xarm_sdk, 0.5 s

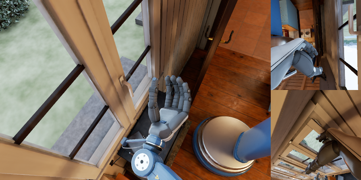R 526 72 1954, 22 97 -13, 97 -23 -7, 136, tips 21 -15 175, 30 148 177, 6 149 178, -18 150 173, -40 147 146. L 553 400 1559, 42 -70 58, 32 71 63, 62, tips 22 -25 176, 30 -108 178, 6 -108 178, -18 -109 173, -39 -112 155. Camera 422 690 2086, 33 -36 -87, -85 -52 -11
right.set_servo_cartesian([526.5, 71.9, 1954.1, -150.9, -81.7, 47.8])
right.set_gripper_position(850)
right.move_thumb(21.2, -15.5, 175.3)
right.move_index(29.9, 148.4, 177.0)
right.move_middle(5.6, 149.1, 178.0)
right.move_ring(-17.8, 149.7, 172.7)
right.move_little(-39.9, 147.0, 145.9)
left.set_servo_cartesian([552.6, 399.9, 1559.0, 47.4, 31.6, 5.3])
left.set_gripper_position(385)
left.move_thumb(21.5, -25.1, 176.2)
left.move_index(29.8, -108.1, 177.8)
left.move_middle(5.8, -108.1, 177.9)
left.move_ring(-17.7, -108.6, 172.6)
left.move_little(-39.2, -111.7, 155.1)

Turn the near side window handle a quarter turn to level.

right.set_servo_cartesian([526.1, 71.8, 1954.2, -150.8, -81.8, 47.7])
left.set_servo_cartesian([603.8, 402.9, 1486.5, 22.9, 57.5, 7.4])
left.set_gripper_position(384)
left.move_thumb(21.6, -25.5, 176.5)
left.move_ring(-17.7, -108.5, 172.6)
left.move_little(-39.1, -111.4, 155.1)
